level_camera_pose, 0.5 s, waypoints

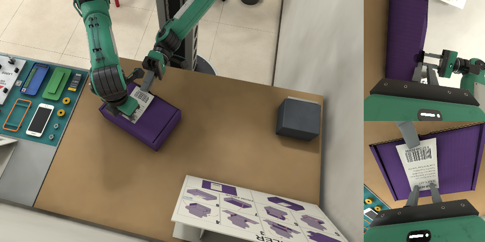R -195 788 348, 0 100 -1, 84 0 -54, 30. L -139 783 438, -37 7 -93, -3 -100 -6, 14. Base. Camera 876, -1 93 38, 100 2 0
R451697337500600499584500446030 L465696360463507407497400494014 B500500500

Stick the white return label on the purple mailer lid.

R451698337500600499584499446030 L471701368451520415489402483014
